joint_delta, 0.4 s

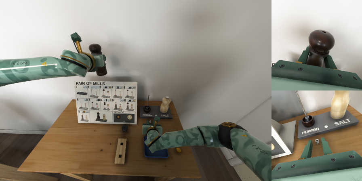R joints 62 25 -106 103 25 -99 -41, 491 -99 26, 82 -7 -57, -8 -100 0, 31. L joints 110 48 -98 117 48 -82 -70, 622 196 423, 96 0 -27, 0 -100 0, 45. Torso joints 336. Base. Camera 152 1 602, 76 1 -65, 1 -100 0

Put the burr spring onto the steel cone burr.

R508493494465490541489500 L500500500501500500500484
